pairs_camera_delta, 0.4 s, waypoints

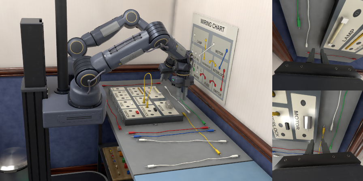R 239 42 1666, -1 96 29, 90 -12 43, 24. L 171 -72 1957, -23 64 73, -92 9 -37, 19. Base. Camera 750, 6 -93 -37

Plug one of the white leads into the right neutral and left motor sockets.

R: position x=+51 y=+2 z=+18 rotation rx=-15.8 ry=-1.1 rz=-9.8 | L: position x=+41 y=+31 z=+66 rotation rx=+21.9 ry=+4.2 rz=+9.9 | base forward=+0 left=+0 turn_left=+0.0
